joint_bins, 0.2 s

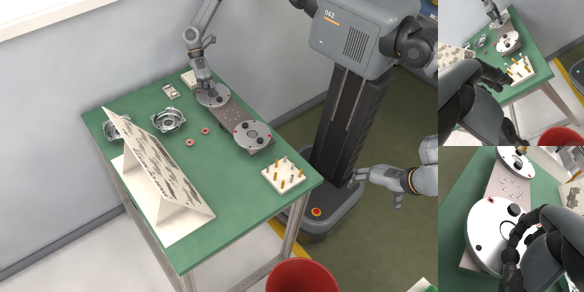R joints -8 99 -37 97 -29 43 72, 387 -404 60, 0 0 -100, 40 92 1, 10, tips 17 28 107, 25 63 109, 6 45 64, -13 42 57. L joints 7 78 7 106 118 -93 -67, 448 380 242, 0 0 -100, 0 100 0, 96, tips 17 13 122, 29 -106 123, 6 -107 125, -18 -107 121. Torso joints 738. Base. Camera 1109 502 1124, -41 -47 -78, -74 67 -3

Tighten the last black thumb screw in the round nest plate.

98 145 141 149 171 87 128 0 128 128 128 128 128 128 128 128 128 128 128 128 128 128 128 128 128 128 128 255 128 128 128 128 128 128 128 128 128 128 128 128 128 128 128 128
